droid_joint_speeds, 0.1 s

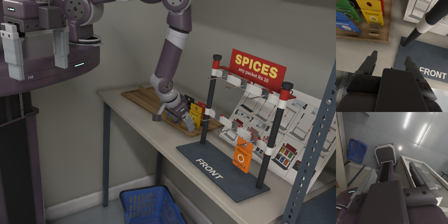R joints 0 0 -6 140 1 46 0, 298 -186 418, 0 1 -100, 0 -100 -1, 94. L joints 17 59 24 109 41 -44 9, 372 391 97, 21 54 -82, 91 -42 -4, 80. Torso joints 861. Base. Camera 767 -573 601, -40 82 -41, 88 47 10

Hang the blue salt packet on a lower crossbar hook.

[0.00, 0.00, 0.00, 0.00, 0.00, 0.00, 0.00, 0.00, 0.91, -0.17, 0.17, 0.16, -0.84, -0.13, 0.03, 0.15, 0.000, 0.000, 0.000, 0.00]
